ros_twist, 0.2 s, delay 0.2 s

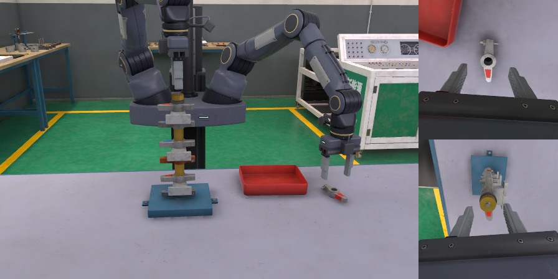R 571 -28 363, -1 0 -100, 99 15 -1, 50. L 549 447 77, -1 0 -100, -23 97 0, 70. Base. Camera 1557 -2 548, -94 6 -33, 6 100 0

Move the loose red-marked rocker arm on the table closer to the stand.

right_twist: {linear: {x: 0.000, y: 0.003, z: 0.002}, angular: {x: 0.00, y: 0.00, z: 0.00}}
right_gripper: {position: 0.050}
left_twist: {linear: {x: 0.000, y: 0.000, z: -0.002}, angular: {x: 0.00, y: 0.00, z: 0.00}}
left_gripper: {position: 0.070}
cmd_vel: {linear: {x: 0.000, y: 0.000}, angular: {z: 0.00}}
